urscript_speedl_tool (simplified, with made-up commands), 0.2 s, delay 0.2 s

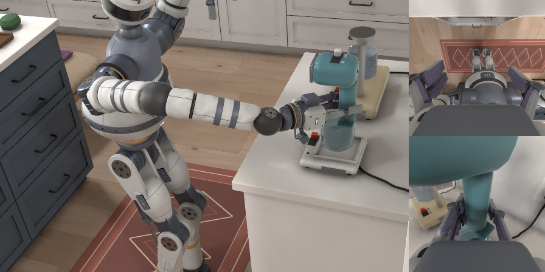R 266 872 1287, 92 14 37, 38 0 -93, 40. L -34 726 1614, 0 100 0, -39 0 -92, 120. Camera 1944, -7 58 81, 99 12 0

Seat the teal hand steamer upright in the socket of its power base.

right: speedl(in_tool([-0.001, 0.003, -0.001, 0.01, -0.03, 0.00]), a=5)
right: rq_move(204)
left: speedl(in_tool([0.000, 0.000, 0.000, 0.00, 0.00, 0.00]), a=5)
left: rq_move(0)
